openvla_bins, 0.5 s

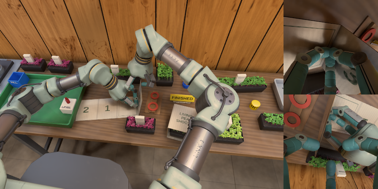R -24 -45 805, -18 53 82, -97 -22 -8, 42, tips 0 -29 133, 25 15 132, -25 14 133. L -29 37 881, 60 52 61, 52 -83 21, 0, tips 0 4 145, 5 -5 147, -6 -5 147. Base. Camera 759, -5 -58 -82

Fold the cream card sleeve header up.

132 128 128 128 128 128 79 128 127 128 128 128 128 128 128 128 132 128 128 128 128 128 0 128 140 136 142 119 142 114 119 141 128 128 128
